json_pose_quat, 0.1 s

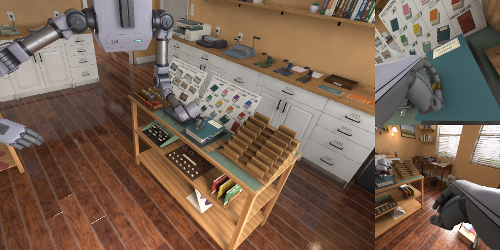R 420 -479 307, -19 49 -85, 81 57 15, 14, tips 15 32 125, 22 62 125, 5 61 126, -11 40 66, -27 37 60. L 322 361 51, 0 0 -100, 52 -86 0, 7, tips 14 -30 108, 22 -60 110, 5 -44 69, -11 -40 61, -27 -38 56. Base. Camera 1247 -357 867, -68 46 -56, 51 86 8
{"right": {"position": [0.420, -0.479, 0.307], "rotation": [0.201, -0.427, -0.862, -0.186], "gripper": 0.014, "thumb": [0.015, 0.032, 0.125], "index": [0.022, 0.062, 0.125], "middle": [0.005, 0.061, 0.126], "ring": [-0.011, 0.040, 0.066], "little": [-0.027, 0.037, 0.060]}, "left": {"position": [0.322, 0.361, 0.051], "rotation": [0.002, -0.964, -0.268, -0.001], "gripper": 0.007, "thumb": [0.014, -0.030, 0.108], "index": [0.022, -0.060, 0.110], "middle": [0.005, -0.044, 0.069], "ring": [-0.011, -0.040, 0.061], "little": [-0.027, -0.038, 0.056]}, "base": [0.000, 0.000, 0.000]}

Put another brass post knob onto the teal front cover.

{"right": {"index": [0.022, 0.062, 0.126], "ring": [-0.012, 0.040, 0.066]}, "left": {"position": [0.321, 0.360, 0.051], "gripper": 0.000, "thumb": [0.016, -0.039, 0.105], "index": [0.021, -0.052, 0.106], "middle": [0.005, -0.044, 0.066], "ring": [-0.011, -0.041, 0.058], "little": [-0.027, -0.038, 0.054]}}
